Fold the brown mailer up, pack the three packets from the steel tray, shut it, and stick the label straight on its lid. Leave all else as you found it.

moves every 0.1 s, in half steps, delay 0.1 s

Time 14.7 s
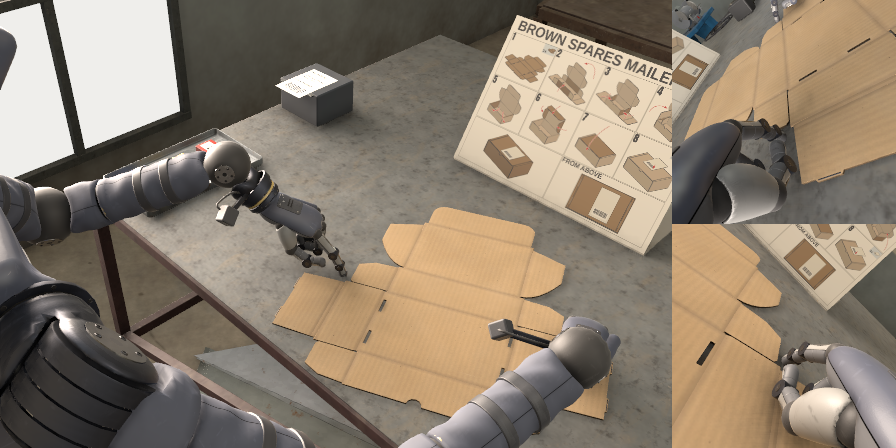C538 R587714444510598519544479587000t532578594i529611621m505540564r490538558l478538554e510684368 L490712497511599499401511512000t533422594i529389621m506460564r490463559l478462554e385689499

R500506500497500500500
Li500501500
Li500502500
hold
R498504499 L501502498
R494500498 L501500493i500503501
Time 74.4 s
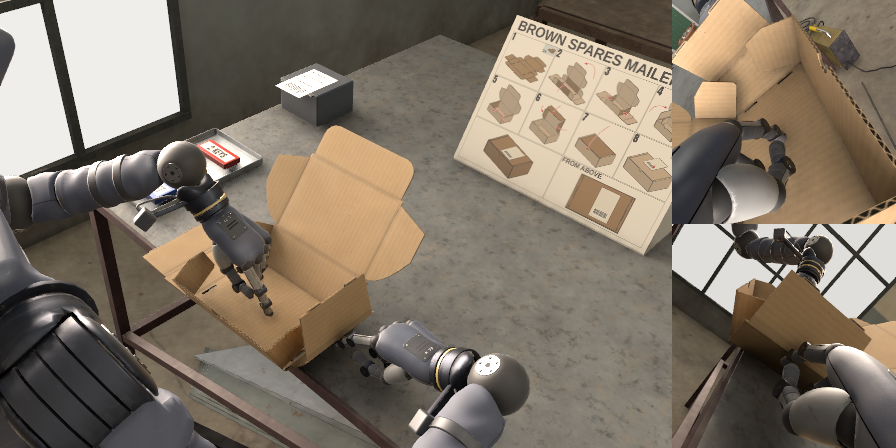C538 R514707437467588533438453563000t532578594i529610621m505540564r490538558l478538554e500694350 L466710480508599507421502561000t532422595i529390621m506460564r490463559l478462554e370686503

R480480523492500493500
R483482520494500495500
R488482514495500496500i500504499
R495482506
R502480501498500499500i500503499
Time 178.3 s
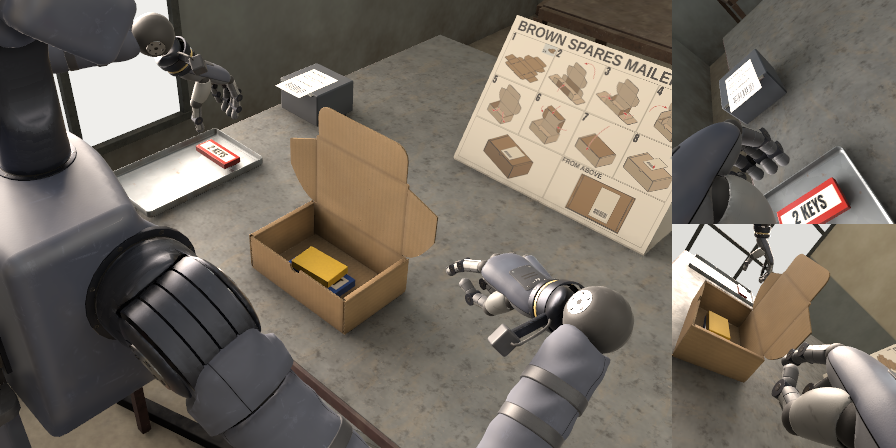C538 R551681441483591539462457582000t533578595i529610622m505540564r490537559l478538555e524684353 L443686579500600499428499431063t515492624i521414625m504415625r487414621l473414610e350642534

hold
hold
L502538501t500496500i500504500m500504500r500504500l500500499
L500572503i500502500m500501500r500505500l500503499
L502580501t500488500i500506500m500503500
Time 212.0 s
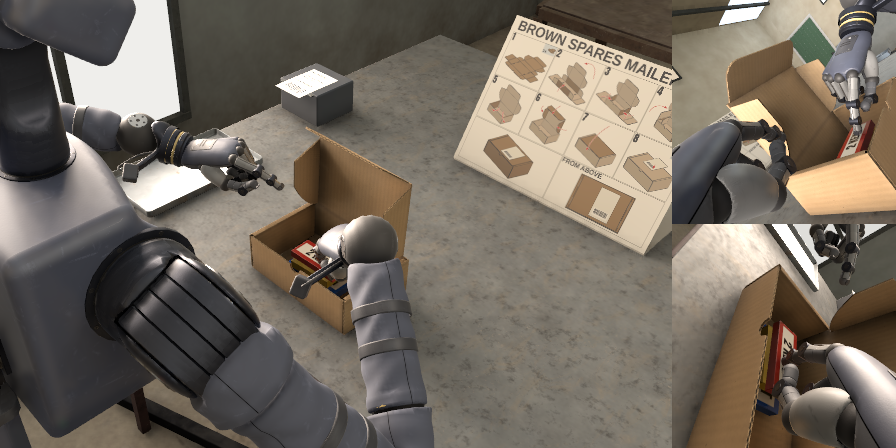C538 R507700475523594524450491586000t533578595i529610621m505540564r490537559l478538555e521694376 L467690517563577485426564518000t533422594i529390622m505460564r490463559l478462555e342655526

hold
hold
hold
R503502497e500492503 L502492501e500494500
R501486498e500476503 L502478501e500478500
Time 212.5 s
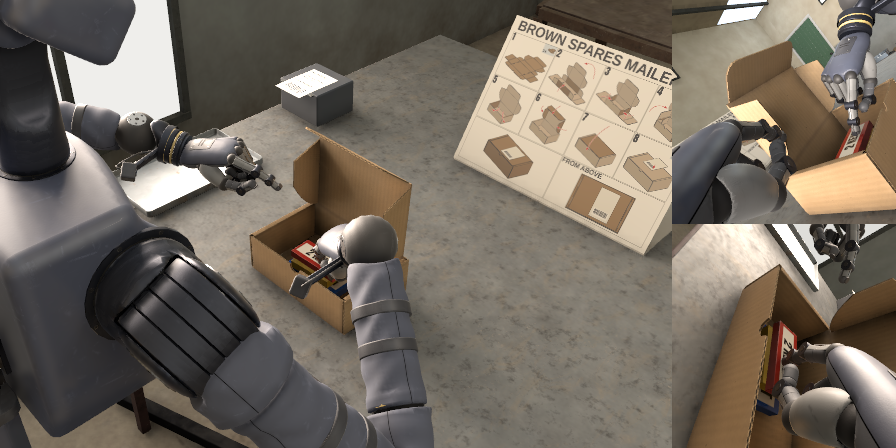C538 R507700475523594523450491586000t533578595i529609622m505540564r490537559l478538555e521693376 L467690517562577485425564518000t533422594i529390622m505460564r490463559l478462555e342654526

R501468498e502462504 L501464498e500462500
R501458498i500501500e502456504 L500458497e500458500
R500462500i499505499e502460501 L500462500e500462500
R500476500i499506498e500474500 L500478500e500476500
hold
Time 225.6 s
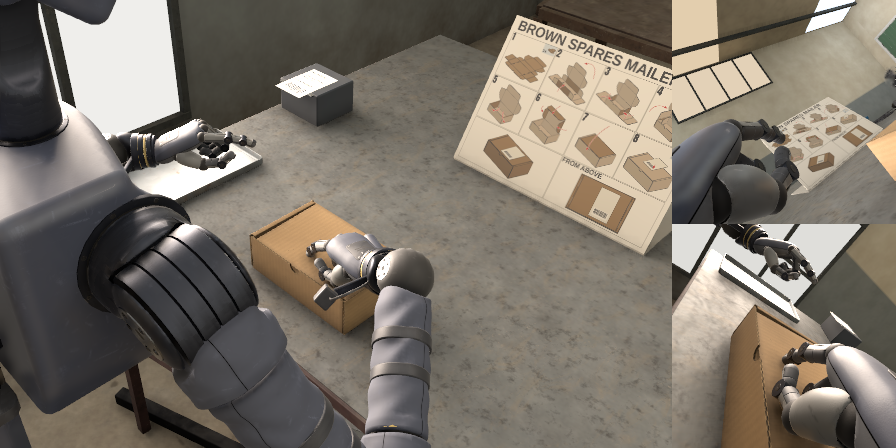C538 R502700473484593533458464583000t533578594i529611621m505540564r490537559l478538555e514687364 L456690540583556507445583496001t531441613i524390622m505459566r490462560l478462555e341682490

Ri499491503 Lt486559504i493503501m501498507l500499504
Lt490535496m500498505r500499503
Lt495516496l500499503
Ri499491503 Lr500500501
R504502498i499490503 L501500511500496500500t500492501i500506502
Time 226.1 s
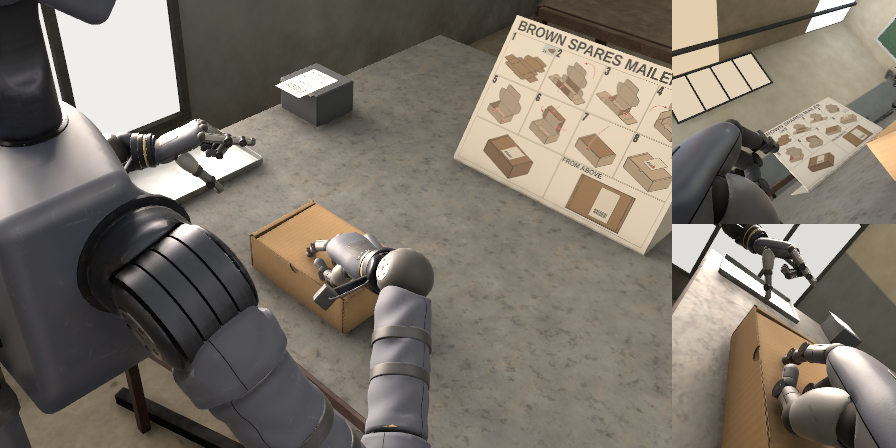C538 R502700473484593533458464583000t533578594i529611621m505540564r490537559l478538555e514687364 L456690540583556507445583495070t515511623i515394624m506457574r490460565l478461559e341682490

R510484495496498499500 L505496546500484500500t500485501i500512502
R522470490497494500500 L509492579500474500500t500485501i500512502
R545474481499490502500 L512490590500470503500t499489500i500511500
R565486471500486503500i501506498 L511490591500468503500t499489500i500509500
R577500463502484504500i501508498 L509490590500468500500t500487500i500509500
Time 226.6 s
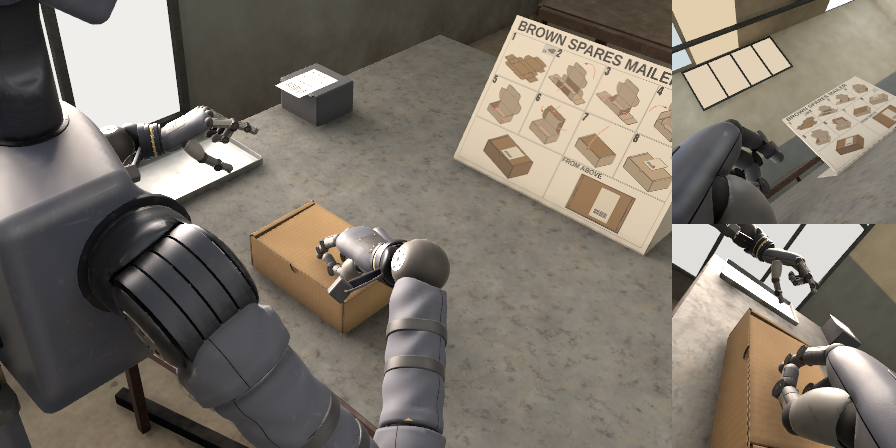C538 R509695469482593530454465581000t533578594i528601624m505540564r490537559l478538555e520683362 L458688557579556522446583485046t515494625i515410626m506457575r490460566l479461560e345682497

R586508458503482503500 L511488591500468500500t500488500i500510500
R589514458502480504500i500503499 L511490591500468500500t500490500i500509500
R589514458502480504500i500501499 L511490591500468500500t500491500i500510500
R586512458502480504500 L512490590499468502500t500493500i500512500
R577510463502484504500 L511490591500468503500t500497499i500507499m500500499l500500499
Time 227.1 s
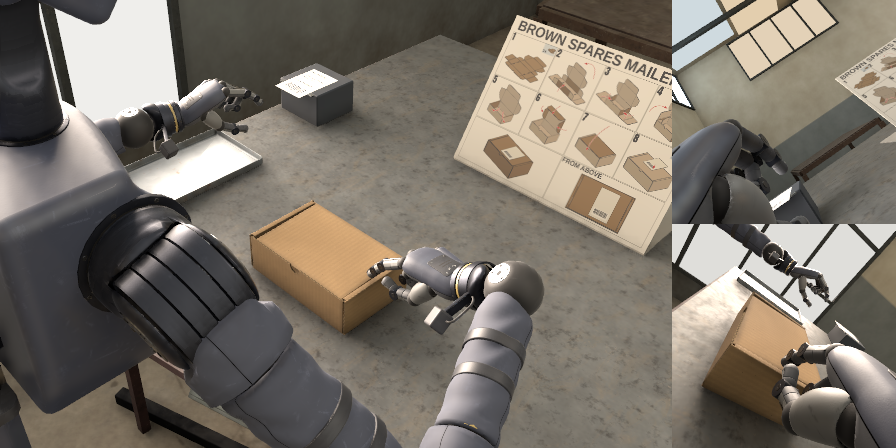C538 R532698458473592529442460571000t533578594i529609621m505540564r490537559l478538555e526677362 L460686583570557544452582469022t515478625i515425626m506457575r490460566l479461560e353679509

R544506480500490503500 L511490591502468501500t500500499l501500500
L510490580500472500500t500496499i500506499
L505494544500482500500t501489498i501512498m500500498r500499498l500500498
L500498513t502482496i503518495m500500497r500500497l500500497
Lt500503501i500497501m500500501r500500501l500500501
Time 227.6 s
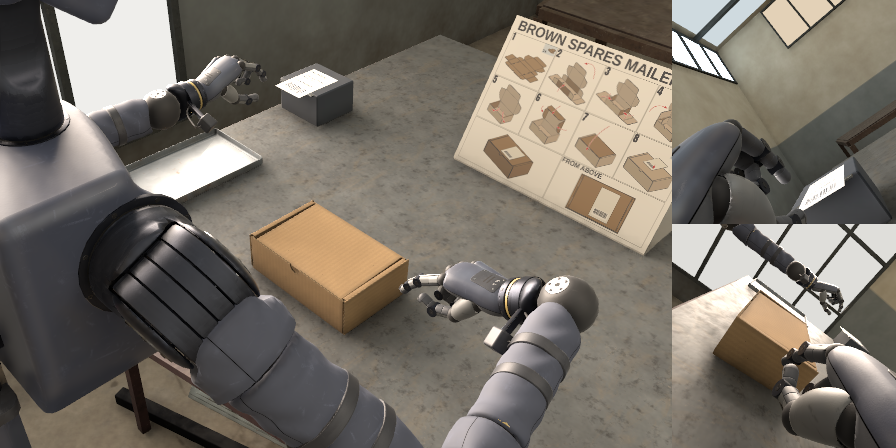C538 R540699454469591527438459567000t533578594i529610621m505540564r490537559l478538555e528675364 L462684602558557558460582459007t515469623i516438624m506457573r490460565l479461559e361676516

Ll500500502
Ri500501500 Lr500500502
Rt507504499i500508497m500497510r500500502
Rt516511496i499517491m500509542r500499524l501497507 Lt500501500i499499500
Rt520517489i498528481m499557562r497530557l496508536
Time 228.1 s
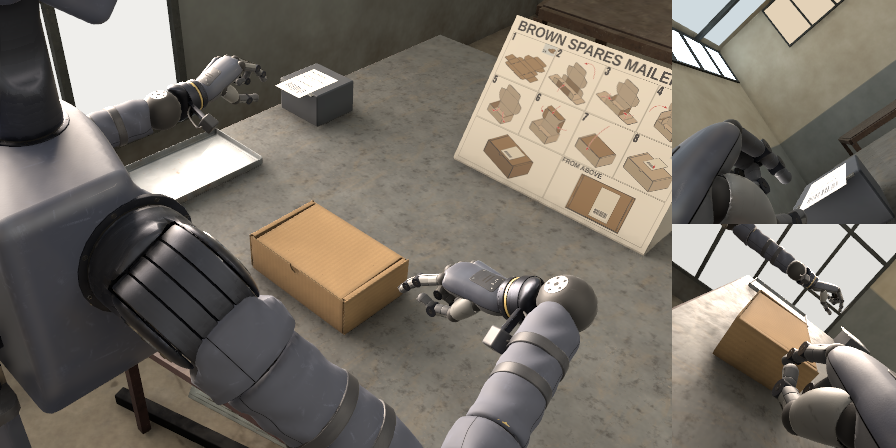C538 R539699454469591527438459567000t537580594i529614620m505538570r490537561l478538555e528675364 L462684602558557559460582459015t515474624i516433626m506457574r491460566l479461560e361677516

Rt516521482i498522483m499604535r493586550l486548549
Rt508517482m499602496r493606513l480580526
Rt501510487l484573498
Rt498503496i500505495m500520484l495542481
Rt499500501m500507494r499509492l500514488
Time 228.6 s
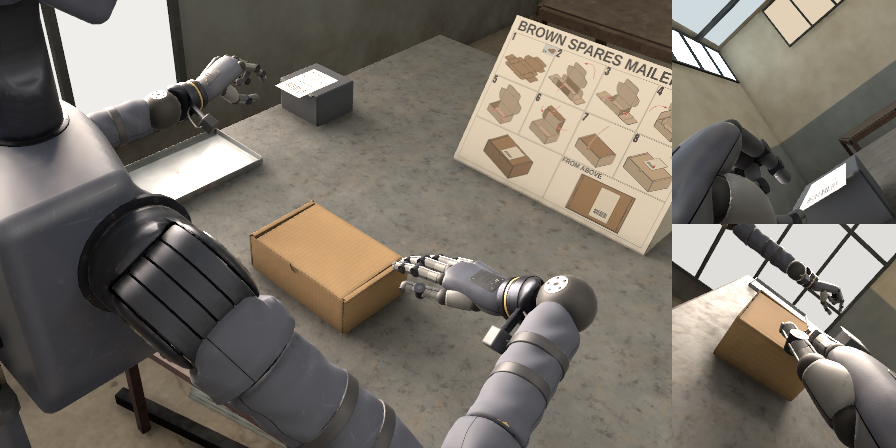C538 R539699454469591527438459567025t556604574i527640601m504649606r483640603l459613594e528675364 L462684602558557558460582459015t515474624i515433626m506457574r491460566l479461560e361677516

Rm500503498r499504496l501506494 L506504505501500498500
Rm500501499 L522516524508502494500
Rt500501499r500502498 L537530540511502491500
Rt501500499r500501498 L540540542508500491500
Rt499501499r500502498 L540532537508500491500
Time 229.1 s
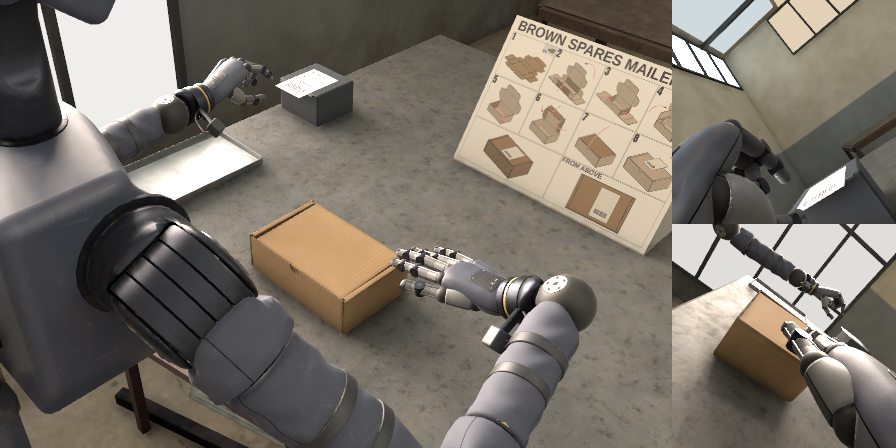C538 R539699454470591527438459567030t556604575i527644597m504653602r482645598l460623585e528675364 L468688608561551561464586464015t515474624i515432626m506457574r491460566l479461560e384689509

L533522529
Rt501500500r500499500 L527512526503500497500
Rt501500500r500499500 L525506527
Rt499500500r500499500 L523504522
hold
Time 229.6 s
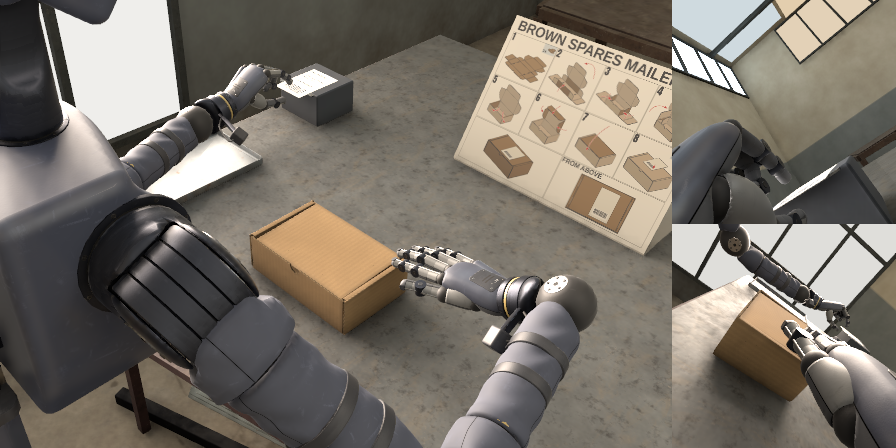C538 R539699454470591527438459567030t557604574i527644597m504653602r482644597l460623585e527675364 L476692616563546562467589467015t515474624i515432626m506457574r491460566l479461560e403686510

Rt499500500 L502500504
hold
hold
Lt500495500i500506500
hold
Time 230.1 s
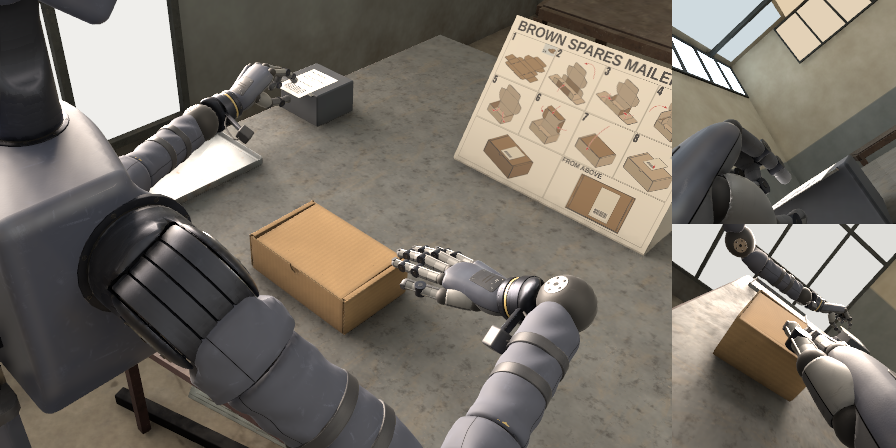C538 R539699454470591527438459567029t555604574i527644597m504653602r482644597l460623585e528675364 L477692618563547562467588467013t515473624i515433626m506457574r491460566l479461560e403686511

Lt500495500i501506500
Lt500496500i501506500
Lt500496500i501506500
Lt500496500i501506500
Lt500496500i501506500
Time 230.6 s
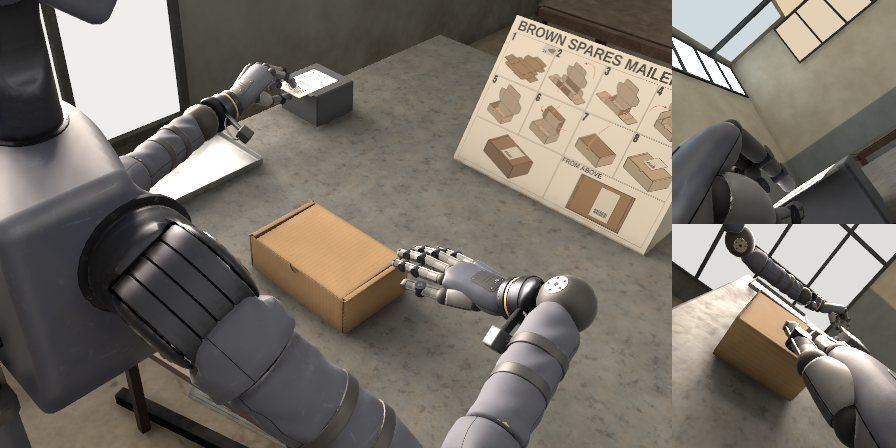C538 R539699454470591527438459567029t555604574i527644597m504653602r482644597l460623585e527675364 L477692618563547562467588467001t515466624i516443626m506457574r491460566l479461560e403686511

Lt500496500i501506499
Lt500496500i500505499
Lt500495500i500502500
Lt500495500
Lt500498499i500503499
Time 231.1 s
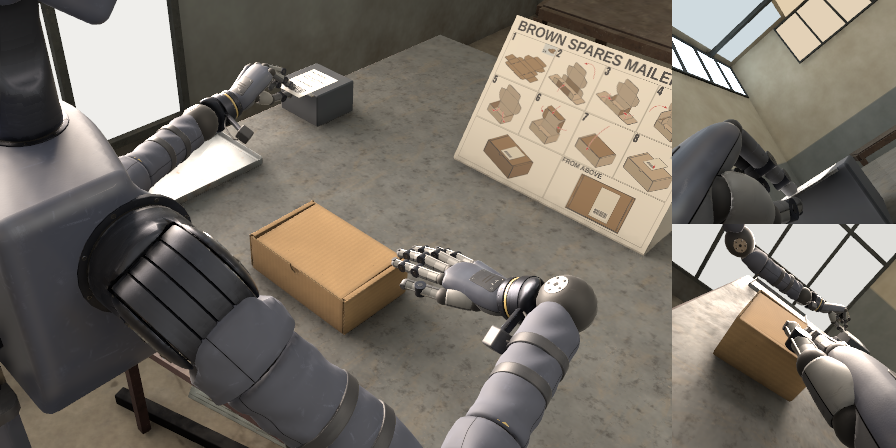C538 R539699454470591527438459567029t555604574i527644597m504653602r482644597l460623585e528675364 L477692617563547562467588467000t515462625i517447626m506457574r491460566l479461560e403686511

Lt500495498i501508498m500500499r500500499l500500499
Lt501491496i502510496m500500497r500500497l501500497
hold
Lm500500497r500500497l501499497
Lt500493498m500500497r500500497l501500497
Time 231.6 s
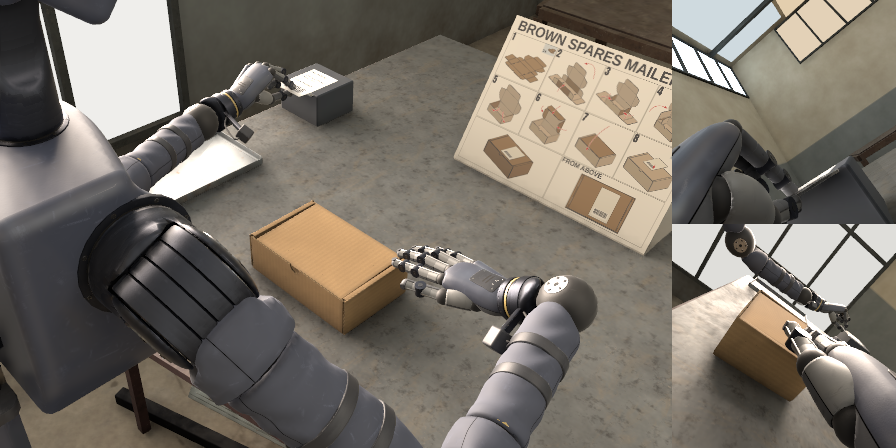C538 R539699454470591527438459567029t555604574i527644597m504653602r482644597l460623585e527675364 L477692618563546562467589467000t516461624i517448626m506456571r491460563l479461557e403686511

Lm500500497
Lm500500497r499500497l500500498
Lm500500497r499500497l500500498
hold
Lm500500497r500499498l500499498
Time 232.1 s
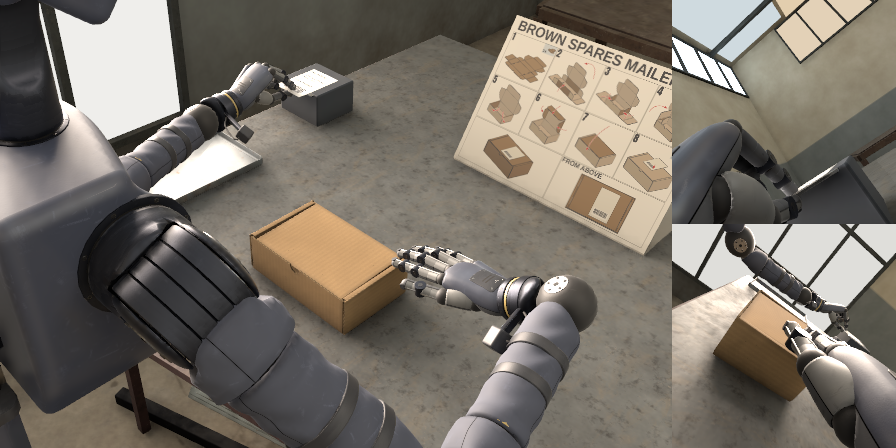C538 R539699454470591527438459567029t555604574i527644597m504653602r482644597l460623585e527675364 L477692618563546562467589467000t515461624i517448626m506456566r490460559l479460553e403686511

hold
hold
L494496495t501493498m500499498r500499499l500499499
L488492487
L479486479
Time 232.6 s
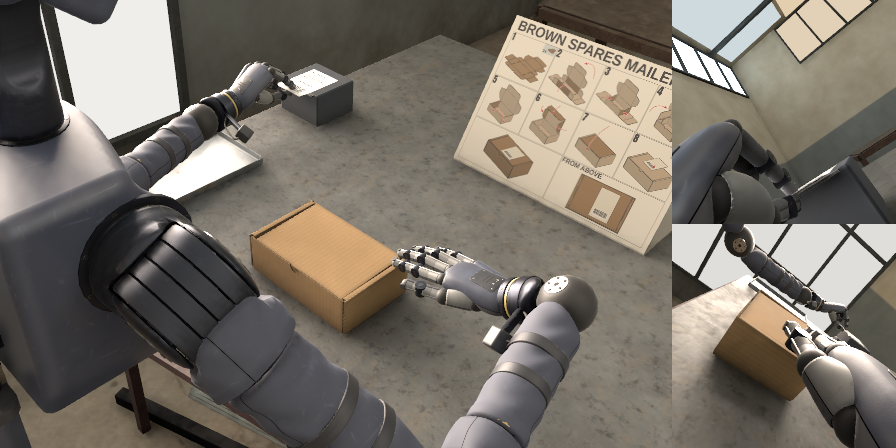C538 R540699454469591527438459567029t555604574i527644597m504653602r482644597l460623585e527675364 L477692617563547562467588467000t515460624i517448626m506456563r490459557l478459552e402687510

L467472471r500499499
L456452462
R500500500 L448438450
L446434440r499498499
L451438431
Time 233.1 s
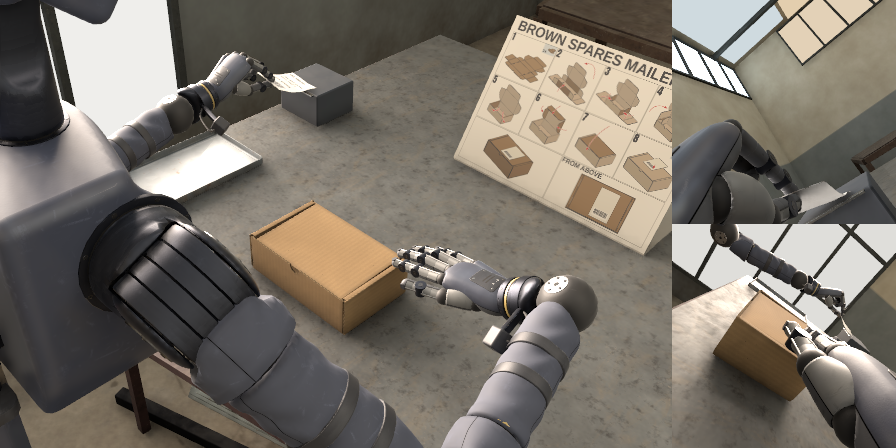C538 R539699454469591527438459567029t555604574i527644597m504653602r482644597l460623585e527675364 L464679605563547562467588467000t516460624i518449625m506455563r490458556l478459551e373687509

L470452421
L491468416
L513482408e448478492
L527492402
L534496397
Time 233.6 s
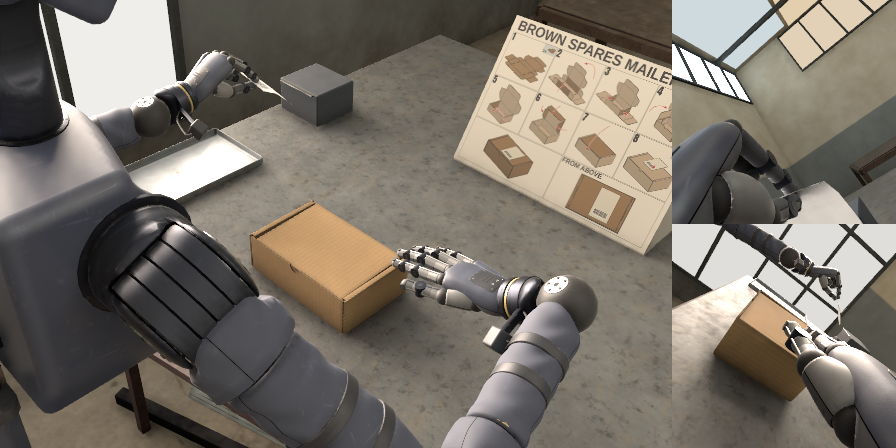C538 R539699454469591527438459567029t555604574i527644597m504653602r482644597l460623585e527675364 L463671580563547562467588467000t516460624i518449625m506455563r490457556l478459551e353679508

L538498395
L538500395e509520481
L538500395e515522479
L538498395e524530473
L538498395
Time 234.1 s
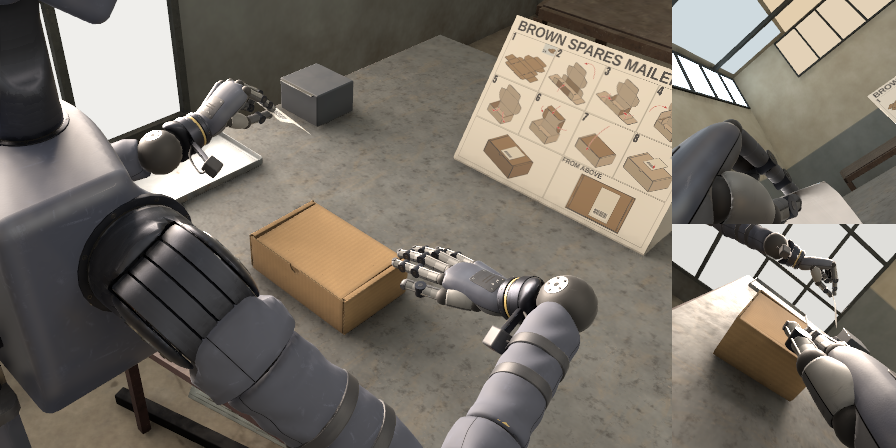C538 R539699454470591527438459567029t555604574i527644597m504653602r482644597l460623585e527675364 L473671551563547562467588467000t516460624i518449625m506455563r490457556l478459551e356686502

L539500396
L541500398e545540457
L542498396
L544498398
L542500399t502493498
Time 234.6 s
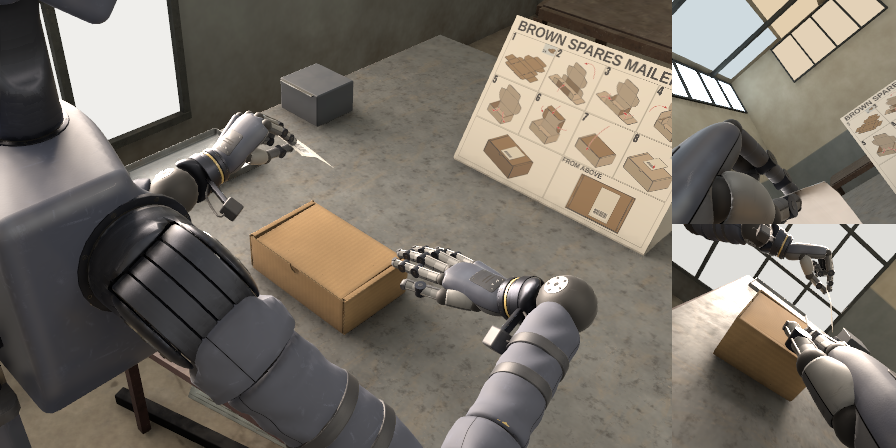C538 R539699454470591527438459567029t555604574i527644597m504653602r482644597l460623585e527675364 L484671523563547562467588467000t516460624i518449625m506455563r490457556l478459551e369697488

L541500401e551528441
L537502405e547522446
L533502410e543516447
L531504416e537510469
L527504420e537506479
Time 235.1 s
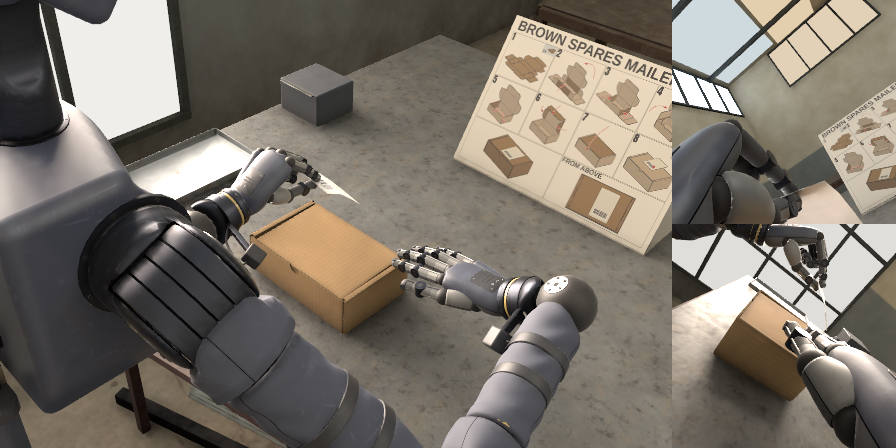C538 R539699454470591527438459567029t555604574i527644597m504653602r482644597l460623585e527675364 L494671497563547562467588467000t516460624i518449625m506455563r490457556l478459551e382703473

L524506423e532506467
L523506427
L514502454
hold
hold
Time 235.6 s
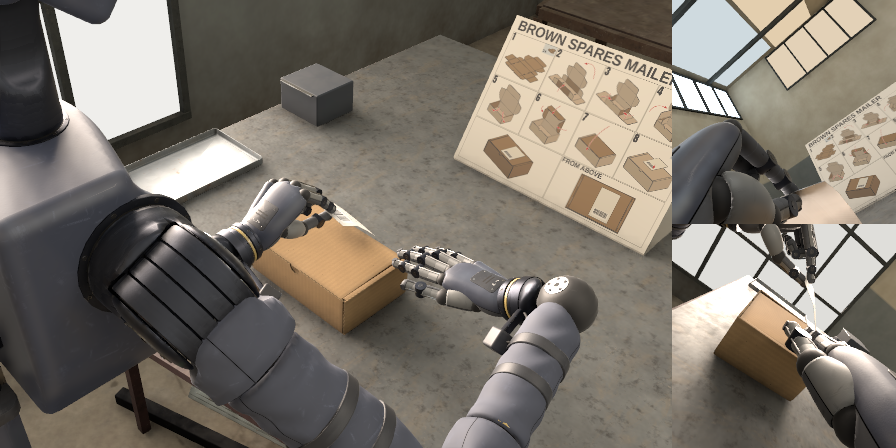C538 R540699454469591527438459567029t555604574i527644597m504653602r482644597l460623585e527675364 L498672483563547562467588467000t516460624i518449625m506455563r490457556l478459551e388704466

hold
hold
hold
L501516498
L503530497
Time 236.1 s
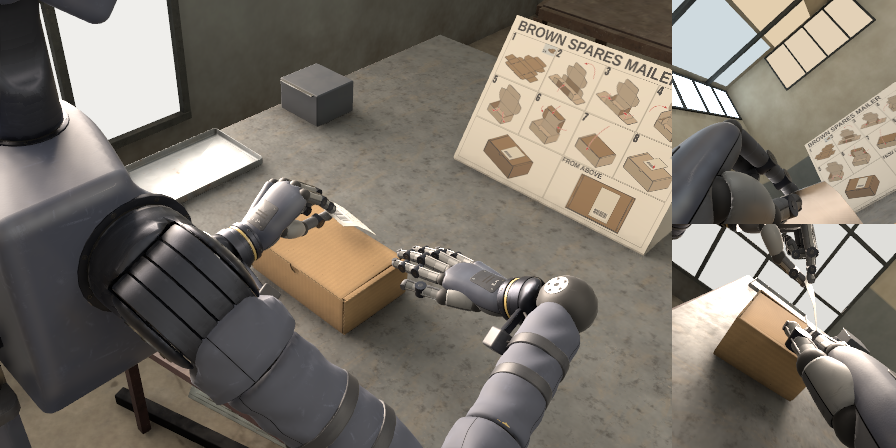C538 R539699454469591527438459567029t555604574i527644597m504653602r482644597l460623585e527675364 L498673483563547562467588467000t516460624i518449625m506455563r490457556l478459551e387704466

L498532493
L491530489
L488530487
L486530485
L488530487
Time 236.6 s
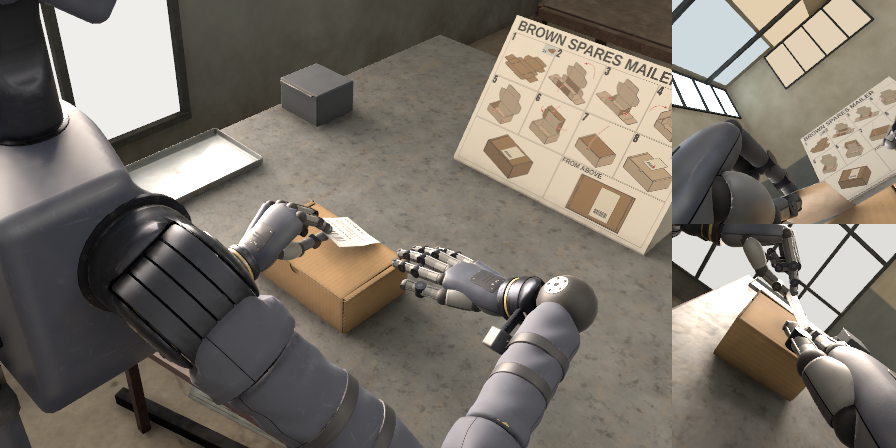C538 R539699454470591527438459567029t555604574i527644597m504653602r482644597l460623585e527675364 L496682480563547562467589467000t516460624i518449625m506455563r490457556l478459551e383703465

L489532491
L491534492
L491532492
L494518495
L498506499t503493498
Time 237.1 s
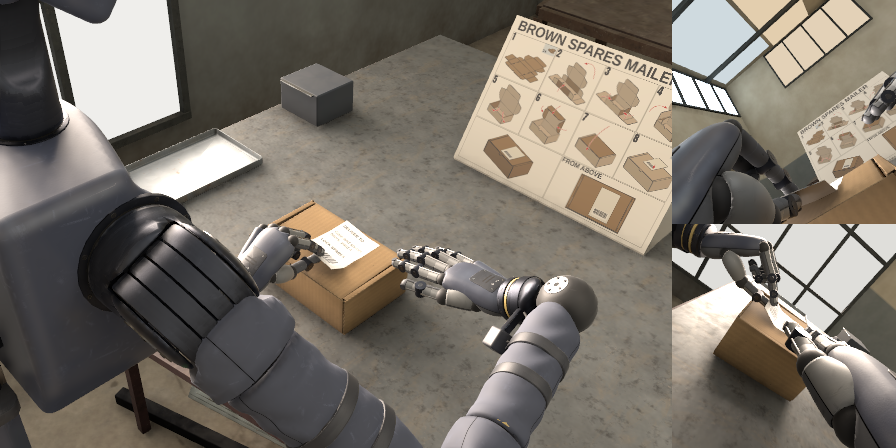C538 R539699454470591527438459567029t555604574i527644597m504653602r482644597l460623585e527675364 L494690478563547562467589467000t516460624i518449625m506455563r490457556l478459551e379703466

hold
hold
hold
hold
L500498500
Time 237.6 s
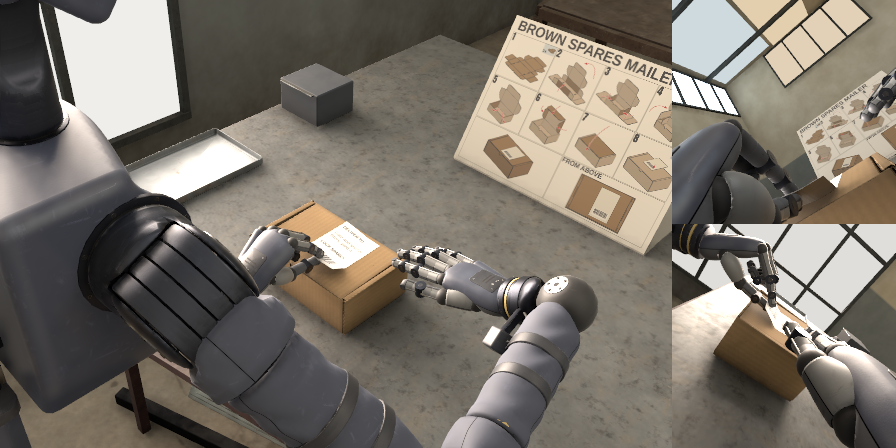C538 R539699454470591527438459567029t555604574i527644597m504653602r482644597l460623585e527675364 L494690478563547562467588467000t516460624i518449625m506455563r490457556l478459551e379703466

hold
hold
hold
L500488503500502500500
L501476508500504500500
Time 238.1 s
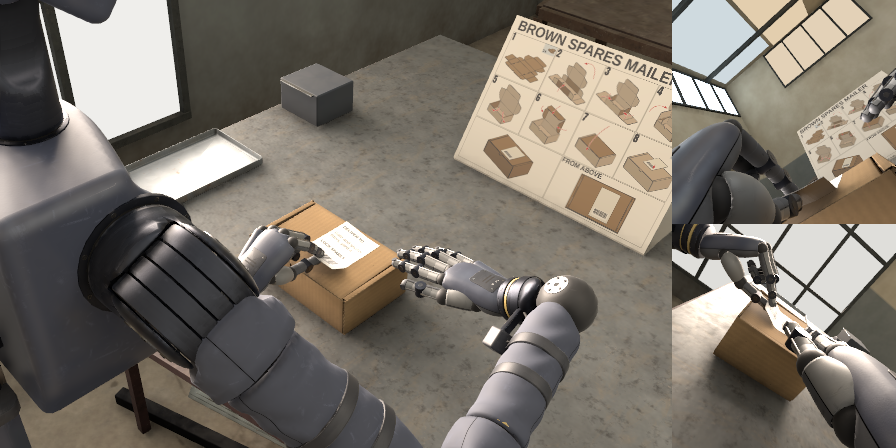C538 R539699454469591527438459567029t555604574i527644597m504653602r482644597l460623585e527675364 L494689478563547562467588467000t516460624i518449625m506455563r490457556l478459551e379703466

L501478508502504501500
L498488506502504501500
L496500502500504500500
L493510499498504499500
L491518498500504500500
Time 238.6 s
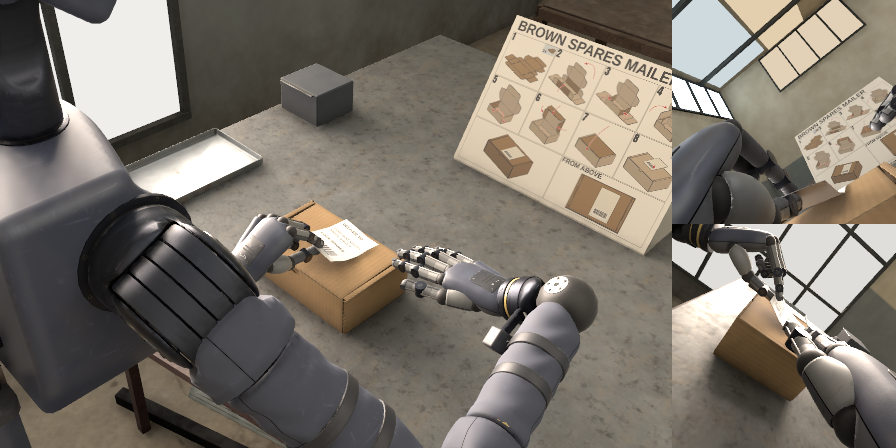C538 R539699454469591527438459567029t555604574i527644597m504653602r482644597l460623585e527675364 L493687479566547559465588469000t516460624i518449625m506455563r490457556l478459551e378703468

L491522498500504500500
L494514498
hold
hold
Lt503493497
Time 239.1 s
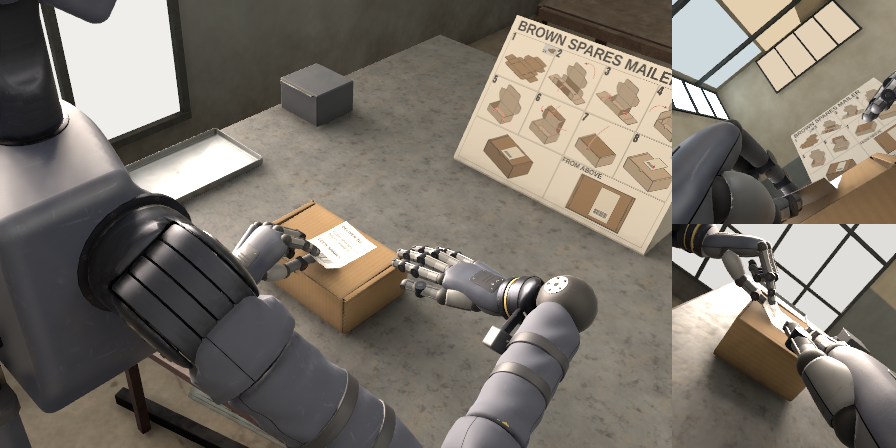C538 R539699454469591527438459567029t555604574i527644597m504653602r482644597l460623585e527675364 L492690479567547558465588469000t516460624i518449625m506455563r490457556l478459551e375702469

L502498501
L504488501500498500500i500507498
L507478501500494500500e518504494
L508480499500494500500e521504491
L507486498500496500500
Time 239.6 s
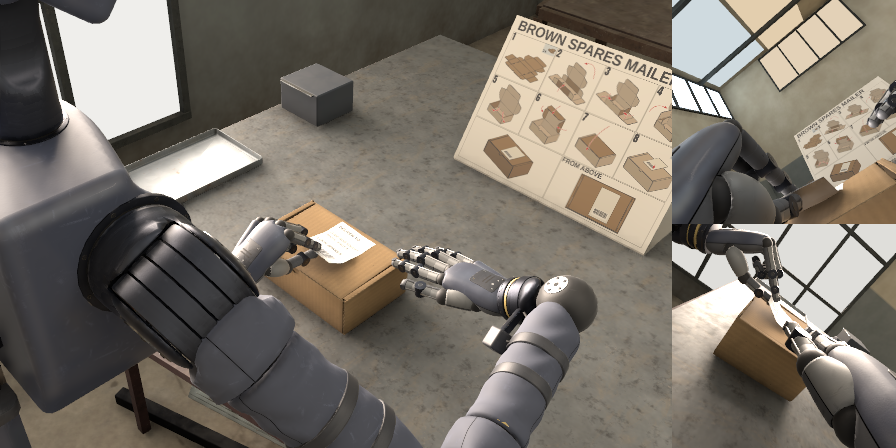C538 R539699454469591527438459567029t555604574i527644597m504653602r482644597l460623585e527675364 L494686479565547560466588468000t517461624i517450625m506455563r490457556l478459551e379703468

L503500497500496500500
L500510494
L498518493500498500500
L497520495
L497514497500498500500
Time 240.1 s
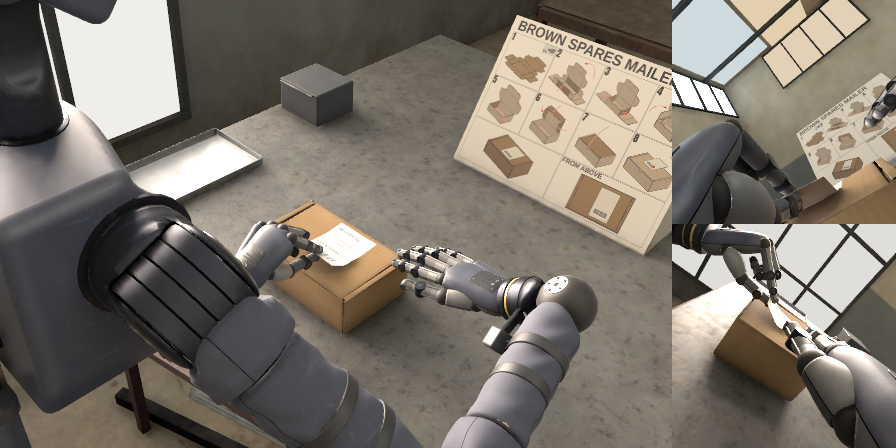C538 R539699454470591527438459567029t555604574i527644597m504653602r482644597l460623585e527675364 L494689477563547562466588467000t517461624i517450625m506455563r490457556l478459551e379703466

hold
L500500500
hold
L500498500t501492498
L500492503500504500500
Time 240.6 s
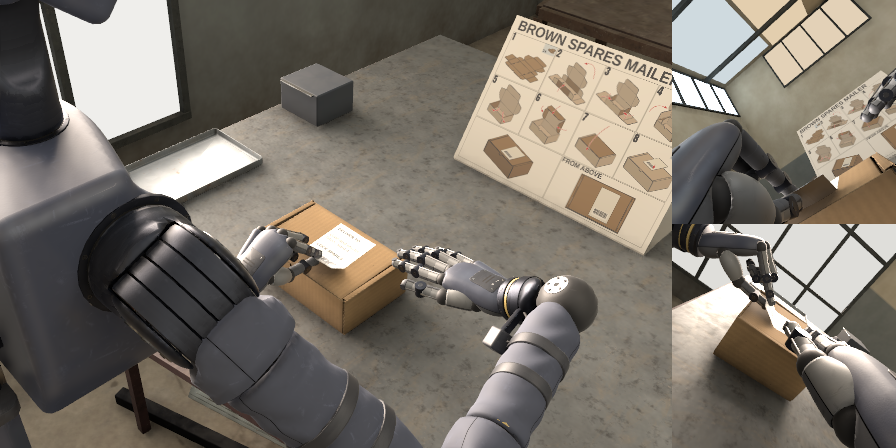C538 R539699454470591527438459567029t555604574i527644597m504653602r482644597l460623585e527675364 L493689477563547562467588467000t517461624i517450625m506455563r490457556l478459551e379703466

L502488504500506500500
L500498503
L498508499500502500500
L497510497
L498504499
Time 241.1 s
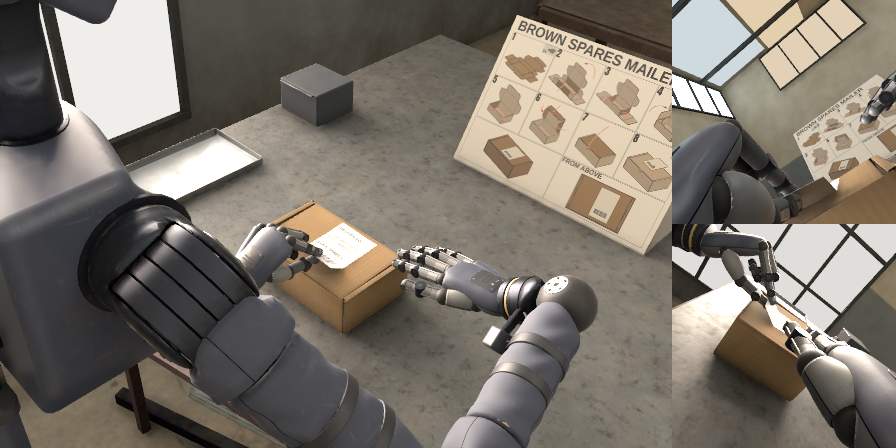C538 R539699454470591527438459567029t555604574i527644597m504653602r482644597l460623585e527675364 L493690477565547560466588468000t516460624i517449625m506455563r490457556l478459551e378703468

hold
hold
R482502521 L502494501500502500500
R462506541 L502490501500504500500
R452508549 L499498502500504500500
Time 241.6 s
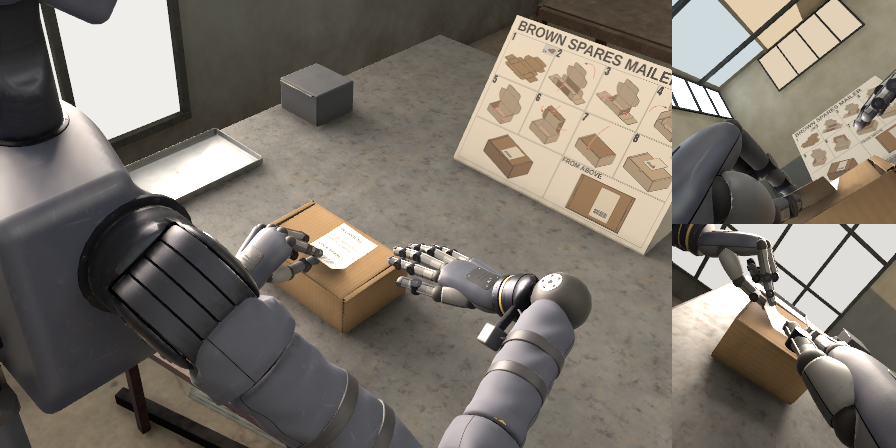C538 R536699458469591527438459567029t555604574i527644597m504653602r482644597l460623585e527677366 L494689477566547559465588469000t516460624i517449625m506455563r490457556l478459551e378703468

R456506544 L497506500
R475502526 L498508499
R492500509
hold
hold
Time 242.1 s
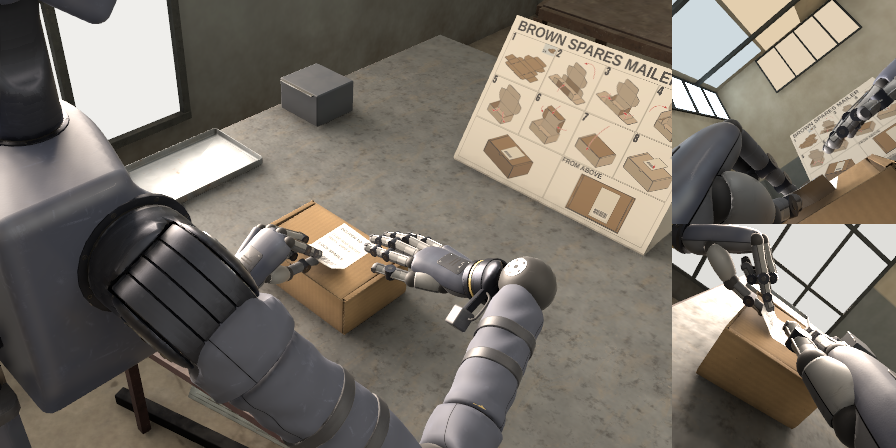C538 R530700465470591527438459567029t555604574i527644597m504653602r482644597l460623585e525679370 L493690477566547558465588469000t516460624i517449625m506455563r490457556l478459551e377703469

R477504520
R459510541
R458518543
R466524534
R478530523
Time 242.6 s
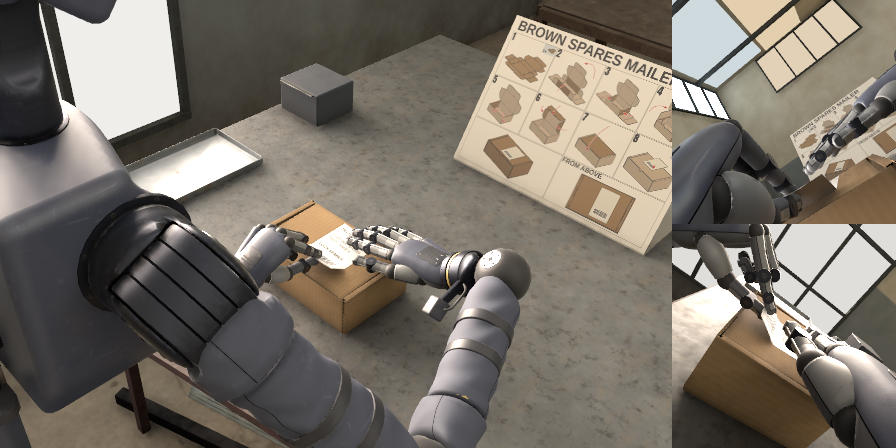C538 R521704473469591527438459567029t555604574i527644597m504653602r482644597l460623585e523682375 L493690478566547558465588469000t516460624i517449625m506455563r490457556l478459551e377703469

R487530512
R492528506
R497526503
R500520500r500501500
R498514499i499497503r500498503
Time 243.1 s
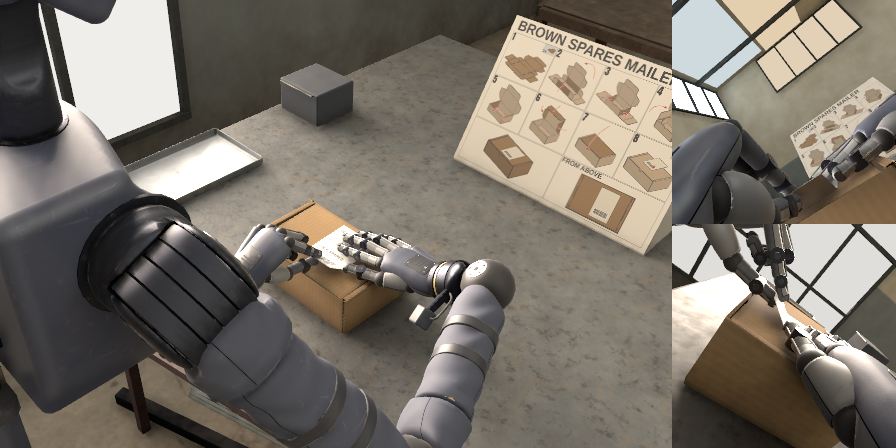C538 R520710475469591529438458566032t555604574i527645595m504656599r483648594l460623585e520685377 L493690478566547558465588469000t516461624i517449625m506455563r490457556l478459551e377703469

Rt501500500i499497503m500498503
Ri499497502
Rt499500500i500498502m500497504r500496505
Rt499500500m500496505
R498508499495500496500i500498502r500495506 L501498498t501494498i501506498
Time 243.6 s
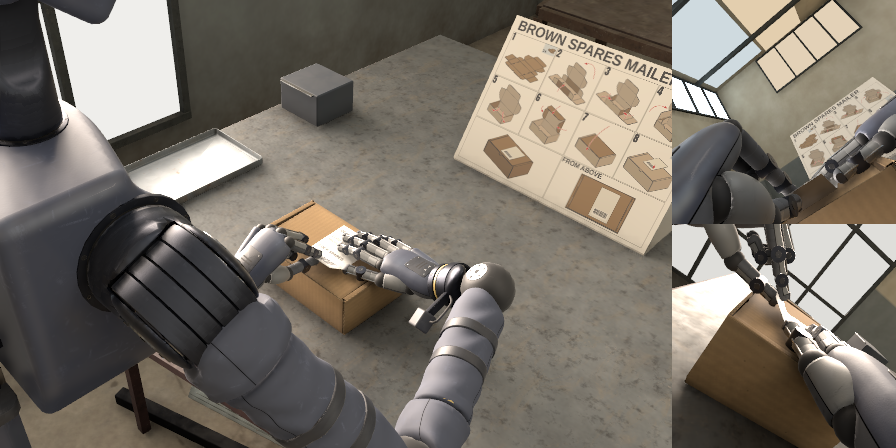C538 R519710475469590529439457566031t555604574i527645595m505656599r482648594l460623585e520685376 L493690478566547558465588469000t516461624i517449625m506455563r490457556l478459551e377703469

Rt499500500i500498503m500495505r500494507 L501496498t500498499i500502499
Ri500497503m500495505r500494507 Lt500501500i500499500
Rm500495506r500494508 L500494500t501502500i500498500
Rt500500501r500493508 L498494499t501503500i500496500
Rt501500500i499497503m500495506r500494507 L498494499t500503499i499495500
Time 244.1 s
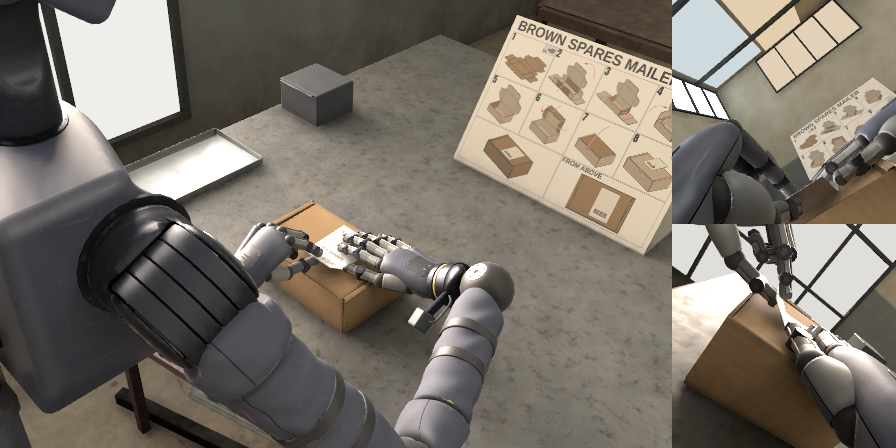C538 R519709475469590530439457566030t554604574i527644596m505655600r482647596l460623585e520685376 L494689478566547558465588469000t515465625i517448625m506455563r490457556l478459551e377703469

Rt502500500i500498502m500494507r499495506 L498494499t500511499i498486500m500501505r500502504l500501502
Rt501500500 Lt500516499i498483501m500501504r500501503l501502505
Ri500499502 L498496499t500516498i499486500m500501508r500502507l500501504
Rt501500500r500494507 L498498499t500512499r500501504
Rt499500500i499498503r500493507 Lm500499504l500500502
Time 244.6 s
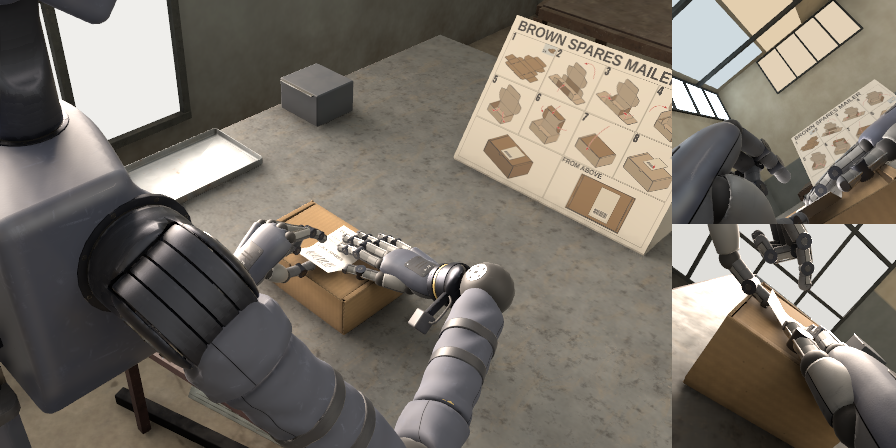C538 R519709475469590530439456566030t556604574i527644596m505654601r482646596l460623585e520685376 L494687478566546559465589469020t516479623i515430625m506457571r490459562l478460556e378703468

Ri499497503m499494506 Lt499509500m500500502r500500502
Rt497501500 Lt499509500m500500502
R501512498t498501500 Lr500500502l501500502
Rt498501500i500498503r500493506 Lt499509501m500500502r500500502
Rt501499500i500497504m500494506
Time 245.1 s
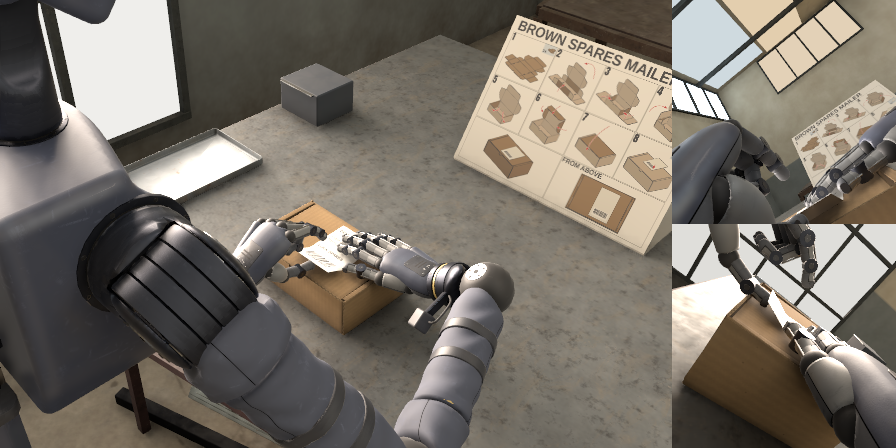C538 R519709475469590530438456566029t554605574i527643597m504654601r482645597l460623585e520685376 L494687478566546559465589469021t516479623i515429625m507457573r490459565l479460558e378703468

Ri500498503r500493507 L498506499l500500501e509498532
Rr500494506 Lt499509501r500501501e521496561
Rt501500500m500494507r500495506 Ll500501501e526492568
Ri500499501r500494506 Lt499509501e529488565
Le533486563
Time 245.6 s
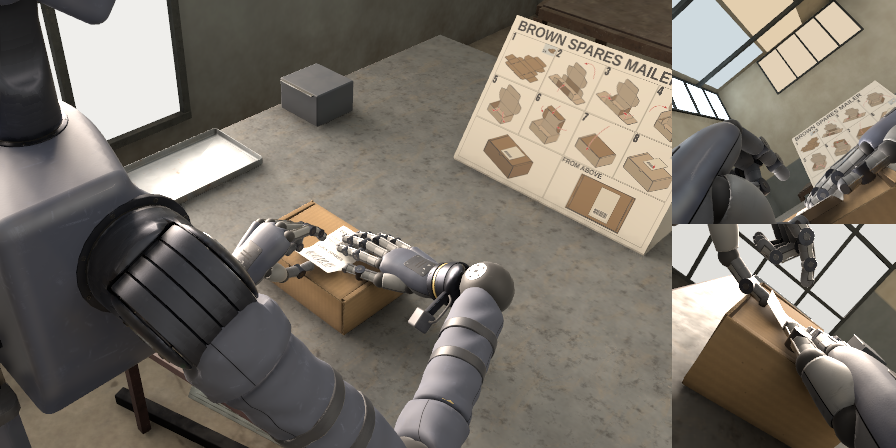C538 R519709475469590530438456566030t556604574i527643597m504654602r482645596l460623585e520685376 L493687477567546558465589469022t515480624i515429625m507457574r490460566l478461560e383701482

Rr500493507 L498508499e529486555
Rr500494507 L489506491e513492527
Ri499498502 L480506483
Rm499493507 L474504478t500508501
Rr499492508 L478504483496500505500
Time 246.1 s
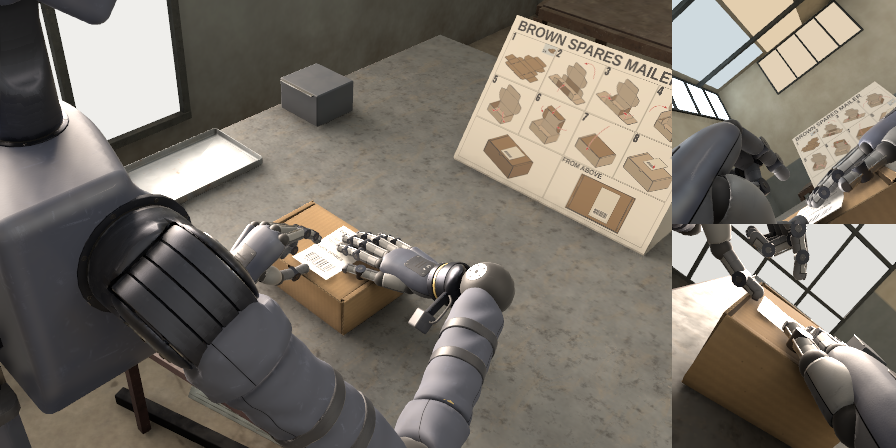C538 R519709475469590530438456566029t555604574i527643597m505654602r483645597l460623585e520685376 L490687474566546559465589469022t515479624i515429625m507457574r490460566l478461560e386700488

Rm499493507 L485500493490498512500
L487494500483498520500
Rr497492508 L489490509476496524500
Rm496494507 L493488515474496527500
Rr496492508 L497488521474496527500t499502500e525504487
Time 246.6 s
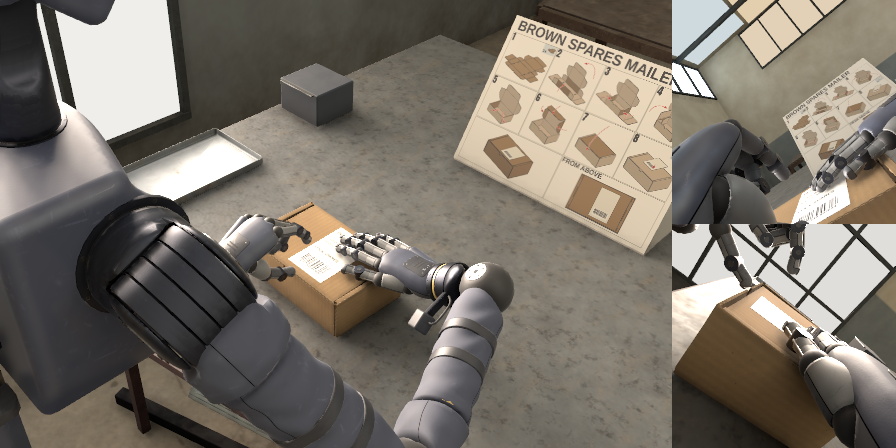C538 R519709475469590531438456565029t555604574i526643597m506653602r484644598l460623585e520685376 L487686475555566551452575455029t515487625i515429625m507457574r490460566l478461560e386701483

Ri500499501m496494507 L500488524476496527500t500493499
Rm496494506 L499488526476498527500t500491499
Rm496495505 L499492528475498526500
Rm496495505r496492508 L497496537475500526500t500496500
Rm496494506r496492508 L496498547476504527500
